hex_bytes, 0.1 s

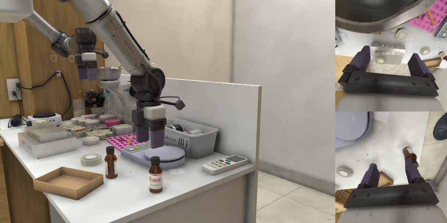R -55 238 799, 0 100 0, 61 0 -79, 64. L -351 85 1269, 0 100 0, 61 0 -79, 94. Camera 364, 0 19 98, 100 2 0

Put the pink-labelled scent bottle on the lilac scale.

7B18AA80080080080051A800800800800800800000
